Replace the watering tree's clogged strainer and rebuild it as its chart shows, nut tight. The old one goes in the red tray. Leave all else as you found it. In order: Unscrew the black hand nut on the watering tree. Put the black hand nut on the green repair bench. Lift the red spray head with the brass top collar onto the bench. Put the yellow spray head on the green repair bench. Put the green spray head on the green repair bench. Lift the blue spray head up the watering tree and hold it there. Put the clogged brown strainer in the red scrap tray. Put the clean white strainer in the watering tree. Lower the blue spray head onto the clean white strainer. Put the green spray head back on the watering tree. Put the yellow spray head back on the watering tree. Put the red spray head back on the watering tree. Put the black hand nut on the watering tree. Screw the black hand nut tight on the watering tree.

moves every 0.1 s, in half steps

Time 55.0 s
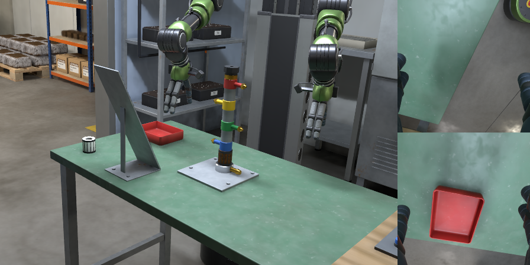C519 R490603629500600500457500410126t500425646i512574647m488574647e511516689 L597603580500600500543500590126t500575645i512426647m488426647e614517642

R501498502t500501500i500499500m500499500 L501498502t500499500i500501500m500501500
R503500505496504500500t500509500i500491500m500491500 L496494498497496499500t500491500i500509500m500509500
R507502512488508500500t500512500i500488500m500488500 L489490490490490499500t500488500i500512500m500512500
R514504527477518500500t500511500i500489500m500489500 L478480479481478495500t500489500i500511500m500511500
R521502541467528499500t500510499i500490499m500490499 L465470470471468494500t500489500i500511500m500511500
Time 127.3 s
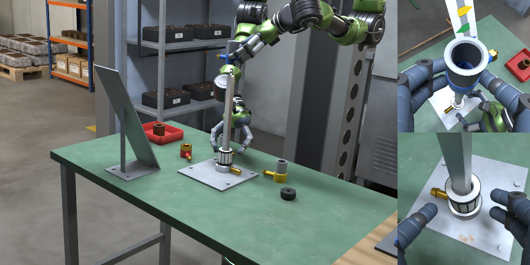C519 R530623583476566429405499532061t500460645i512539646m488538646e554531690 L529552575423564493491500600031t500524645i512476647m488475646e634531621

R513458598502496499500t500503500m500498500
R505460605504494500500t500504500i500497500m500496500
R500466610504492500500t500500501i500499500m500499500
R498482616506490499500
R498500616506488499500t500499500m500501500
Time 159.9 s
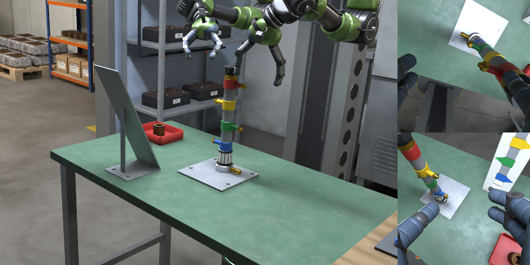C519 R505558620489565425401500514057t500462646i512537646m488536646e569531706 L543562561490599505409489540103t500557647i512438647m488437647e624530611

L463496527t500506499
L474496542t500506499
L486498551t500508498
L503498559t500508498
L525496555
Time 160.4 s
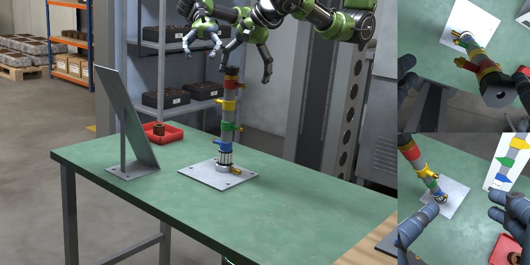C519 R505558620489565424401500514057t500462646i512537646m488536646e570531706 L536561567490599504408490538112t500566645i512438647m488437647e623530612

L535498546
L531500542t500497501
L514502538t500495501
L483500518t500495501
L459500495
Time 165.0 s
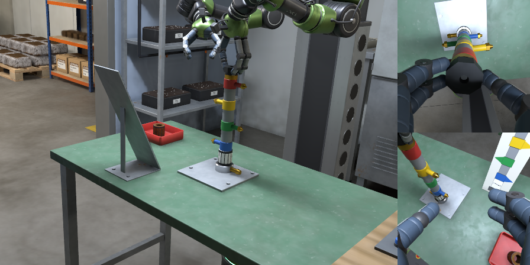C519 R505558621489564424401500514057t500462646i512537646m488536646e569531706 L527560574500600500443500582035t500528645i512475646m488475646e608524605

L503498501500420500500t500499500i500499500m500499500
L503498501498394501500t500504500i500494500m500495500
L504498502499392503500t500507500i500493500m500493500
L503498501499424503500t500508500i500493500
L501498502499462503500t500504500
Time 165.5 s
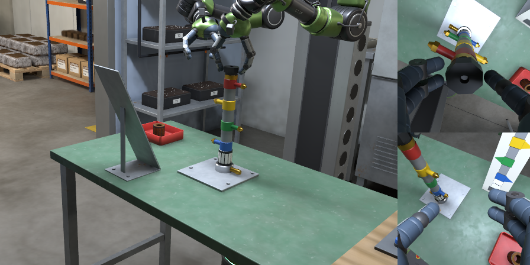C519 R505558621489564424401500514057t500462646i512537646m488536646e569531706 L528560574500600500404500529049t500534645i512468646m488468646e616528611

hold
Lt500496500i500504500m500504500
L503500501500500500500t500489500i500511500m500511500
Lt500489500i500512500m500511500
L504498502t500489500i500510500m500510500
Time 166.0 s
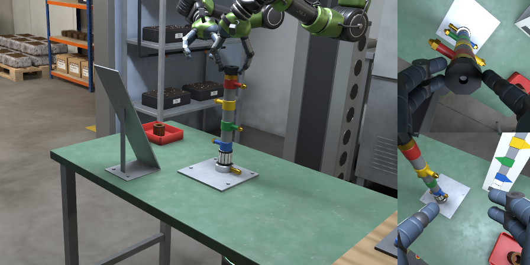C519 R505558620489564424401500514057t500462646i512537646m488536646e569531706 L527560574500600500403500524036t500528645i512475646m488474646e617528612

Lt500497499i500502499m500503499
Lt500488496i500508497m500510497
Lt500479491i500515494m500517494
Lt500477491i500516495m500518494
Lt500476491i500518495m500520494
Lm500520493
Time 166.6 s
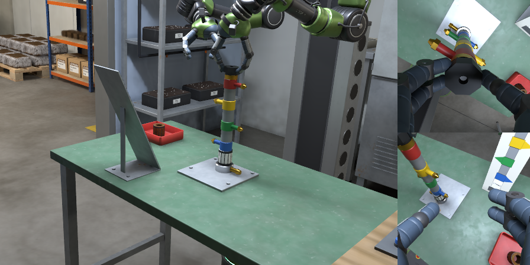C519 R505558620489564424401500514057t500462646i512537646m488536646e569531706 L527560574500600500403500524031t500525644i512478646m488476646e617528612

hold
Li500517494
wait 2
L503498501500508500500
L503498501500518500500
L503496501500526500500
L504496502501528502500t500479493i500515495m500518494
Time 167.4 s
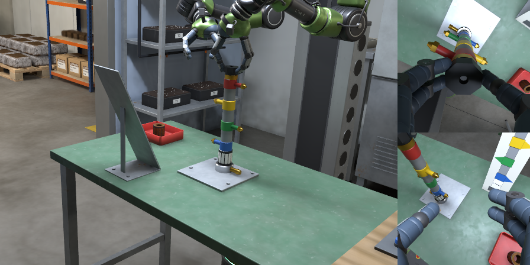C519 R505558621489564424401500514057t500462646i512537646m488536646e569531706 L527560574500600500406500534031t500525644i512478646m488476646e616528611

L504498502501528502500t500483494i500512496m500515495
L504498502500528500500t500484495i500511497m500514496
L503498501500528500500t500482494i500512496m500515495
L503498501500528500500
L503498501500528500500t500484495i500511497m500514496
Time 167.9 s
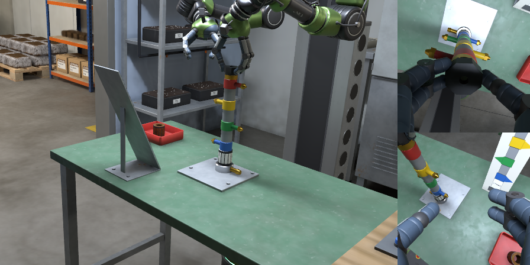C519 R505558620489564424401500514057t500462646i512537646m488536646e569531706 L527560574500600500416500554031t500525644i512478646m488476646e614527609

L504496502500528500500t500481494i500513496m500516495
L504498502500528500500t500484495i500511497m500514496
L503498501501526502500
L503498501500526500500t500481494i500513496m500516495
L504496502500528500500t500478492i500515495m500518494
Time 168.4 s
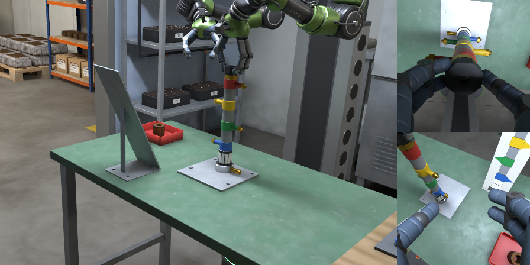C519 R505558620489564424401500514057t500462646i512537646m488536646e569531706 L527560574500600500428500570031t500526644i512478646m488476646e611526607

L504498502500528500500t500483495i500511497m500514496
L503498501502528499500
L503496501502528499500t500481494i500513496m500516495
L503498501500528500500t500479492i500515495m500518494
L504498502500528500500t500483495i500511497m500514496
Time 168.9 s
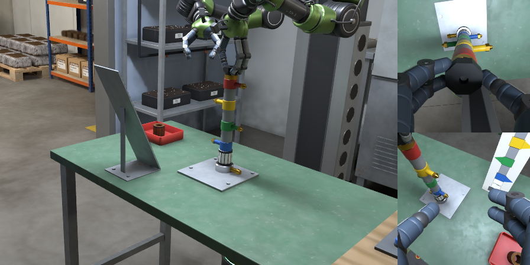C519 R505558621489564424401500514057t500462646i512537646m488536646e570531706 L527560574500600500445500584031t500525644i512478646m488476646e608525605

L504498502500526500500t500481494i500513496m500516495
L503496501500518500500t500479492i500515495m500518494
Lt500476491i500517494m500520493
hold
hold
L506496501501490502500t500488496i500509497m500510497
